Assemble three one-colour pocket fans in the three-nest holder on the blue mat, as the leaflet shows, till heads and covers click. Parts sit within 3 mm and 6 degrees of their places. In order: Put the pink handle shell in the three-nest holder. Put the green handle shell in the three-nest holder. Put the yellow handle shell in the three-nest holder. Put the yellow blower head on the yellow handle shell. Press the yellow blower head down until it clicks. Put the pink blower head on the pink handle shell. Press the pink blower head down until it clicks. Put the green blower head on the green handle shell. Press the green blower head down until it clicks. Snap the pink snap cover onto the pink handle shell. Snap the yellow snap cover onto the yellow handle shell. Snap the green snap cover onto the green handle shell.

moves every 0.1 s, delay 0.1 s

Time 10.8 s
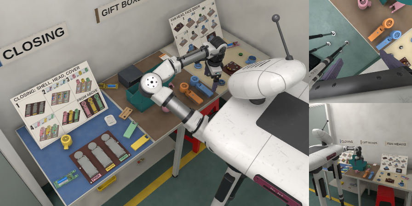C550 R576760502500600500483500599110e501715453

hold
R500497500
R500490500e500491500
R500482500e500482500
R500477500e500477500
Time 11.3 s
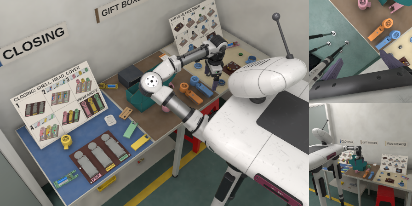C550 R576757502500600500483500599110e501714453

R500476500e500478500
R500479500e500479500
R500485500e499482500
hold
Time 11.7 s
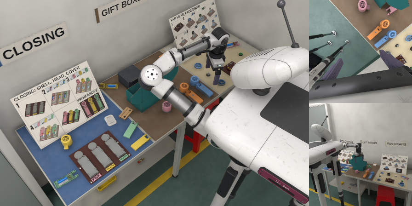C550 R576748502500600500483500599110e501704453

hold
hold
hold
hold
hold
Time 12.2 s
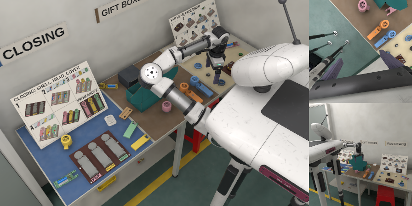C550 R576747502500600500483500599110e501702453

B501498500
B502494500
B503490500
B504486500
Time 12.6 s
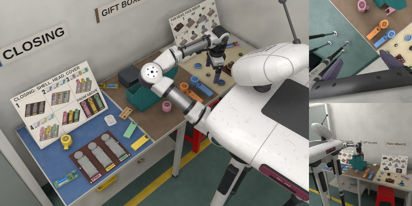C550 R576747503500600500483500599110e501702454

B505482500
B506479500
B508476500
B509472500
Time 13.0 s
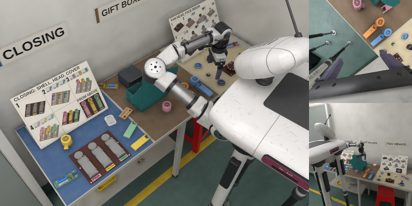C550 R580747511500600500483500599110e505702461

B510469500
B510467500
B511464500
B512462501
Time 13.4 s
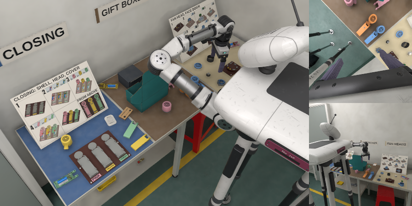C550 R586747524500600500483500599110e510702473

B512460501
B513458500
B513457500
B514456500
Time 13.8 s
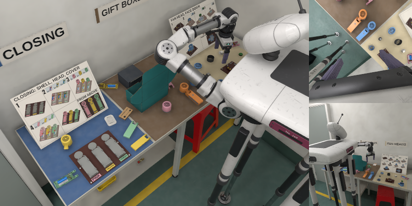C550 R593747541500600500483500599110e517702490

B514455500
B514455500
B514455500
B514456500
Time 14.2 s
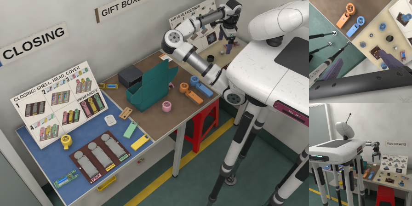C550 R601747559500600500483500599110e525702508

B513456501
B513458501
B512459500
B512461500
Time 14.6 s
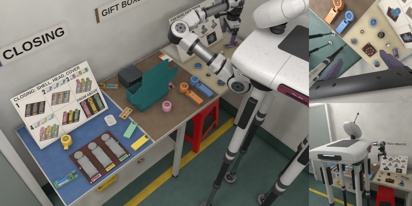C550 R609747577500600500483500598110e533702526

B512463500
B511465500
B510468500
B509471500
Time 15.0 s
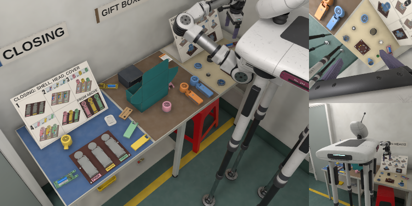C550 R615747592500600500483500599110e540702542

B508474500
B507477500
B506480500
B505484500
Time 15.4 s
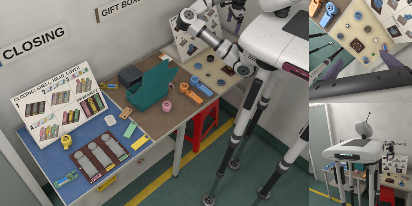C550 R620747603500600500483500599110e545702553

B503488500
B502492500
hold
hold
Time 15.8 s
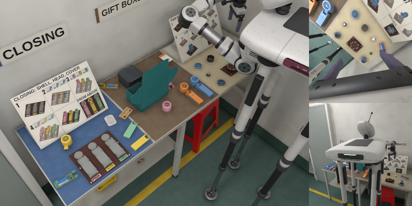C550 R622747607500600500483500599110e547702558

hold
hold
hold
R501503505502491500460
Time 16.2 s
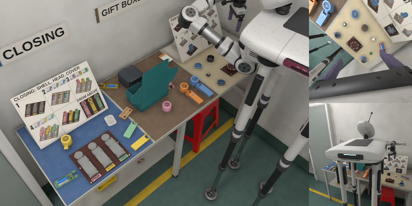C550 R622747607500600500483500598110e547702558

R501506510504481499460
R502510515506472498460e500505503
R503513519507465497500e500508506
R504514521507462496500e501504505
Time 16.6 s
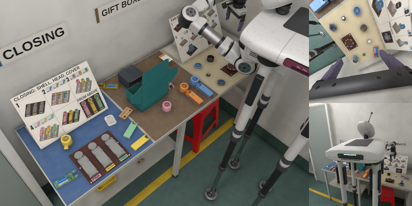C550 R623750612500600506453494588106e547702558

R503513521507461494460e500511507
R503513521506460493471e499515508
R503514521505460492500e501507506
R504514521504461491500e502501504
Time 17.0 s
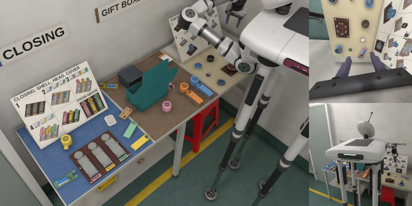C550 R624756621502599516411495546056e547706561

R504513520504461489500e502501503
R504513520503461488500e502503504
R504513521501461488500e502505506
R504513520499461487500e503506508
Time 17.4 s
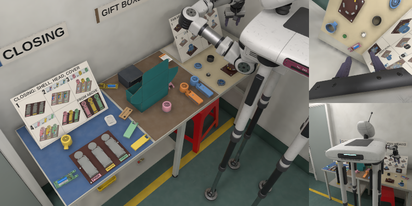C550 R626762630506597523401509489056e548707563

R504513520498462486500e502508507
R504514519497462486500e502508507
R504514518495462486500
R505513518493463485500
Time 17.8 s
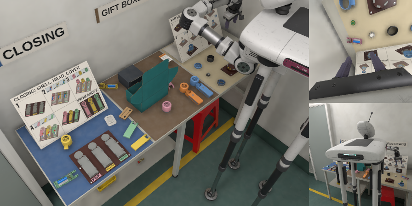C550 R628768638512596524426525437056e550710567

R505515518491463485500e503515510
R505517518490464485500e505511510
R506519518489465486500
R507524518488467487500
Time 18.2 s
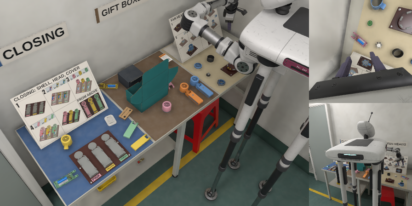C550 R630774646521596519476524406056e552716572

R509530518488468488500
R511537517489471490500
R512543515491476492500e511524515
R512546512493483495500e512522514
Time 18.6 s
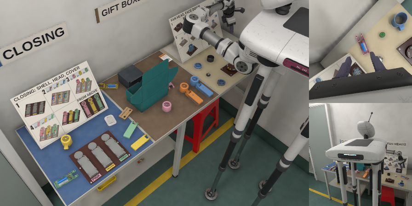C550 R634788654530595514523507403056e556725578

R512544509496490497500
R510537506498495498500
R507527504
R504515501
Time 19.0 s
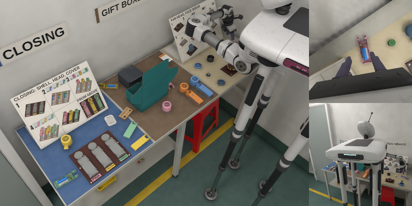C550 R639806657532594512537499407056e560735583

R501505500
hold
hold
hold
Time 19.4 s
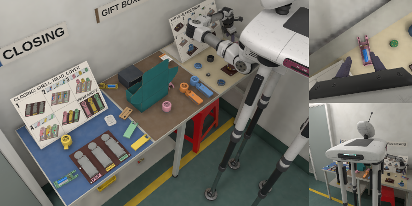C550 R640808657532594512537500407056e561738584

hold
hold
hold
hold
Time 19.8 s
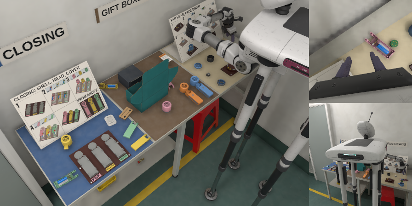C550 R640808657532594512537500407056e561738584

R500499500504507502460e500493500
R501498499507516505460
R501497498510525507460
R501497497512531509460
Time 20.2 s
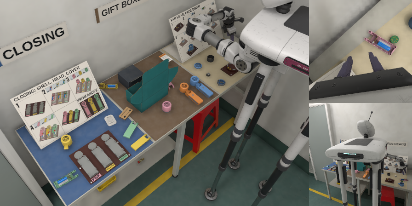C550 R640808657530594514521508403042e561735584

R501495498514533511466e500491500
R502495498514534511500e500488500
R502496497512535512500e503489502
R501496497512536513500e502488501
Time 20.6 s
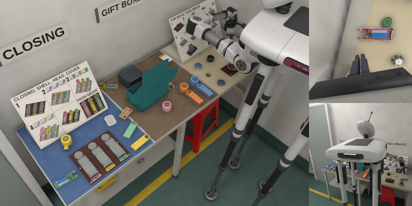C550 R640806656524595520470527409000e561732584

R501495497511536513500e502489501
R502494498511535514500e502488501
R502496497510535514500e504488502
R502496497509535515500e506487503
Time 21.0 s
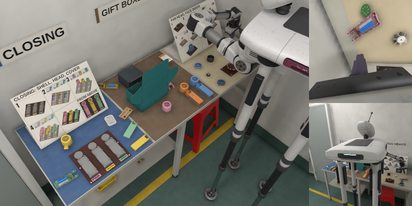C550 R641804655517595526423529443000e562728584

R501496498509535515500e505486502
R502495498508535515500e505486502
R501495498507534516500e506485502
R501496497506531515500e508486503
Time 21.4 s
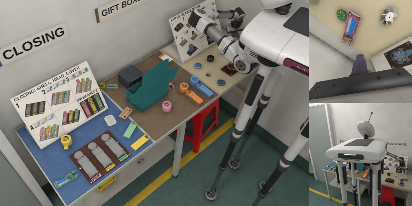C550 R642802654510594531401513493000e564722585

R501497498505524512500
R501497499503517509500
R500499499501509505500
hold
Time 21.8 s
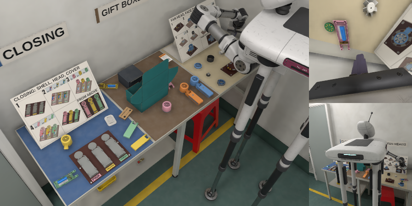C550 R642801653506594535404496526000e567717586

R500500500
hold
R500500500500501500500
R501501499501509503500
R502501497501519506500
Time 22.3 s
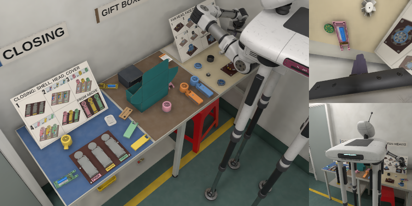C550 R642801653506594535404495529000e567717586

R503501496501527509500e502494500
R502501495502532511500e502491499
R503501495502536512500e502492499
R503502495502538513500e501493499
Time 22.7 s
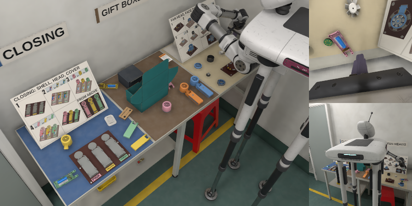C550 R643801651507594534426482565000e567715586

R504502495503539513500e503492500
R504502494503539512500e501494499
R504502494503538512500e501495499
R503502495503538512500e502495500
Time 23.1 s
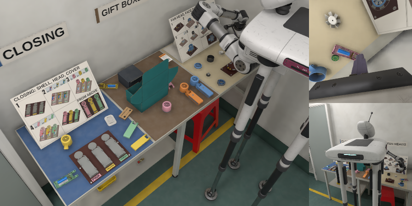C550 R645802649510594534478469592000e568712586

R503502495503537512500e502495500
R503502495503537512500e502495500
R504502495504537512500e503495500
R504502495504537511500e503495500
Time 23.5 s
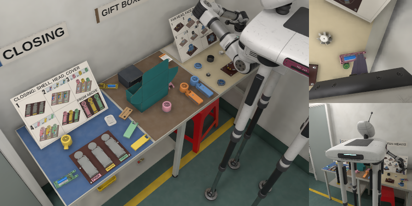C550 R646803647511594532535466587000e569710585

R503502494504536511500
R503502495504536511500e494509499
R503503495504535511500e494512500
R503503496504535511500e498504500
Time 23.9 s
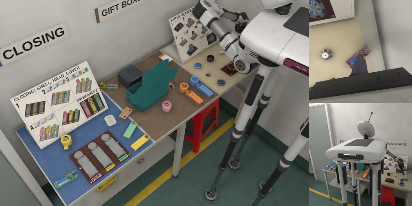C550 R647804644513594532580471553000e569710585

R503502496505535510500e502497500
R504503495505534510500e502496500
R503504495505533510500e503496501
R503504496504533510500e503497501
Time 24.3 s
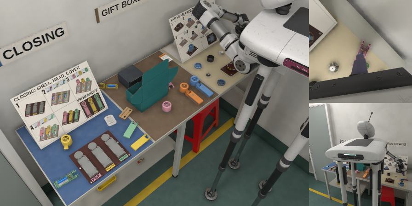C550 R649805642515594531598483505000e569710585

R503504497504532509500e503497501
R504506497504530508500e504499502
R504510499504523507500
R503512502503515505500
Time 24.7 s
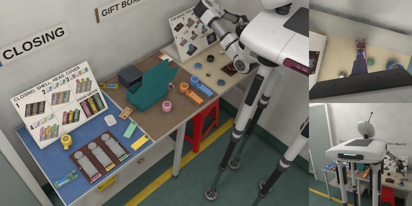C550 R650808641517594530591497460000e570709586

R502508502501508502500
hold
hold
hold
R502508500500499500500
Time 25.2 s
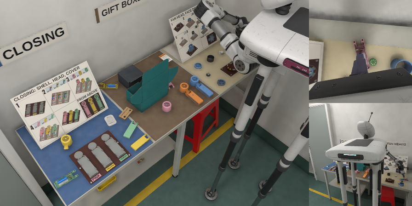C550 R651810641517594530587500450000e571711587

R503515501500498500500
R503515502
R502511503500499500500
R501506501
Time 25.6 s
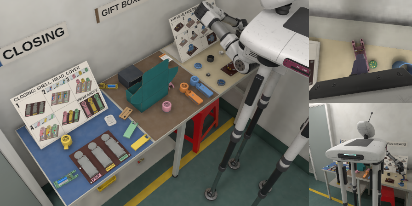C550 R652815642517594530588500452000e572714589

hold
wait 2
R500500501
R500501501
hold
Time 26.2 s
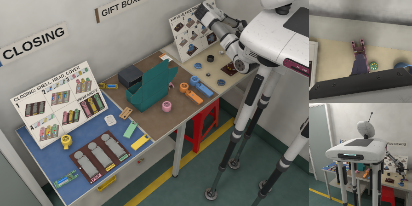C550 R652817642516594530588500452000e573716590

R500502500
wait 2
R500502503
R500502507
R500501510
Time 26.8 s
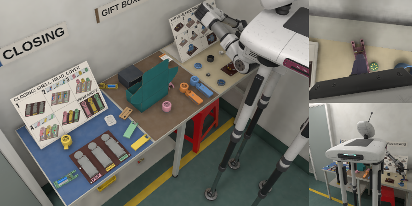C550 R652817643516594530588500452000e573716590

R499501511
R499500511
R499499511
R500499511
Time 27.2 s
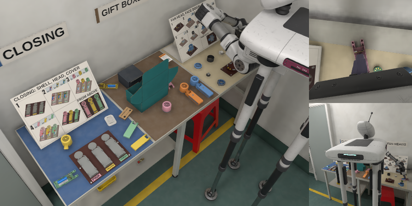C550 R652817648516594530588500452000e574717591

R500500511
R500500508
R500500504
hold
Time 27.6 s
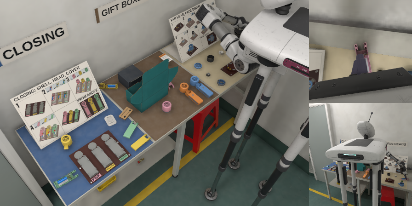C550 R652817652517594530588500452000e575718592

hold
R497496499
R493492498500500500540
R489491497500500500540
R486493496500500500540
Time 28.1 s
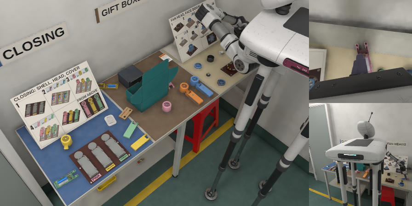C550 R651815651516594530588500452000e573717591

R486495496500500500540
R488496497500500500540
R493498498500500500534
hold
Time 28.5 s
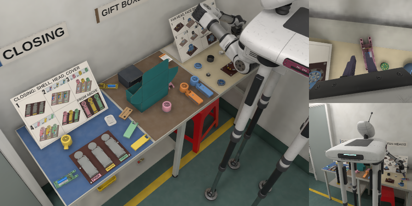C550 R645812650516594530588500452036e569715587

R499500500
hold
hold
hold
R504490491e502489498
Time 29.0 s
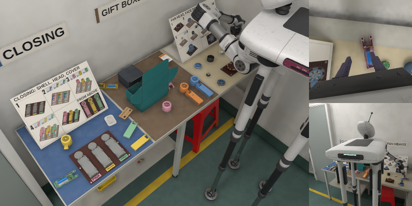C550 R644812650516594530588500452056e568715587

R508480482500501500500
R509476478e496485492
R507480481e491498492
R504489489e492504495
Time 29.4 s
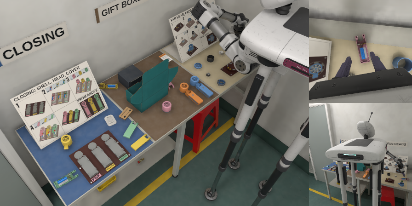C550 R647804642517594530587500451056e567710584

Re497504499
hold
R500500500
R500500500500500500490
R500502501
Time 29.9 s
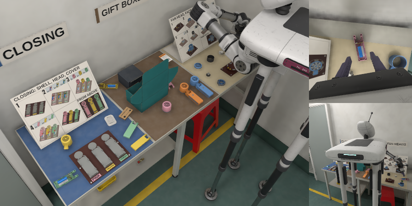C550 R648803641517594530587500451056e565711583

R500505501500501500500
R501506501
R501506502
R501505502
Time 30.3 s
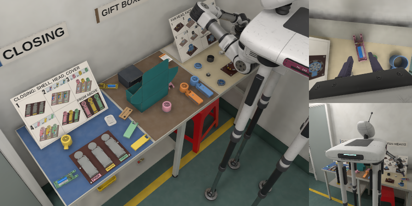C550 R648804641517594530587500451046e566712584

R501505502
R501505502
R501506501
R502506501500501500500
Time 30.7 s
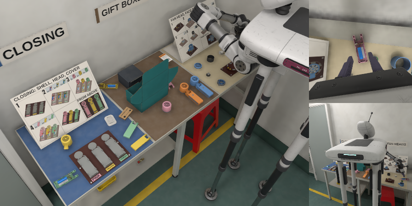C550 R648806642517594530587500451046e566714585

R502505502
R501505502
R500505501
R500506501
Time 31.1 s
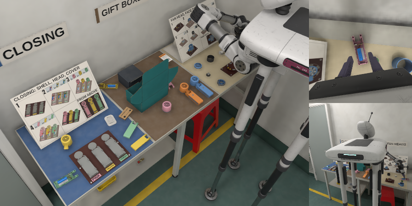C550 R649809642517594530587500450046e567715586

R501506502
R502505502
R501505502
R501505502
